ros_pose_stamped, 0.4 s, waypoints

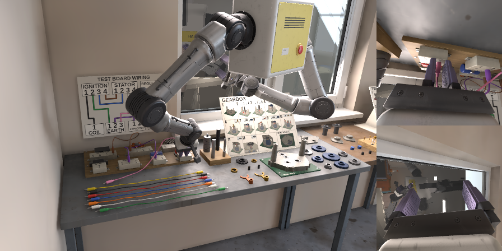R 283 -63 1185, 85 20 48, -52 38 76, 94. L 263 204 818, 50 -24 -83, 43 90 -1, 17. Base. Camera -616 1082 1411, 65 -67 -35, -71 -70 3
right_pose: {position: {x: 0.2826, y: -0.0634, z: 1.1850}, orientation: {x: 0.206, y: 0.466, z: 0.515, w: 0.689}}
right_gripper: {position: 0.0940}
left_pose: {position: {x: 0.2632, y: 0.2044, z: 0.8176}, orientation: {x: 0.211, y: 0.934, z: -0.067, w: 0.280}}
left_gripper: {position: 0.0174}
base: {forward: 0.0000, left: 0.0000, turn_left: 0.000}

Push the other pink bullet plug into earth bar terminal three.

right_pose: {position: {x: 0.2826, y: -0.0634, z: 1.1849}, orientation: {x: 0.206, y: 0.466, z: 0.515, w: 0.689}}
left_pose: {position: {x: 0.2616, y: 0.2291, z: 0.8892}, orientation: {x: 0.283, y: 0.937, z: -0.060, w: 0.197}}
base: {forward: 0.0000, left: -0.0001, turn_left: 0.000}
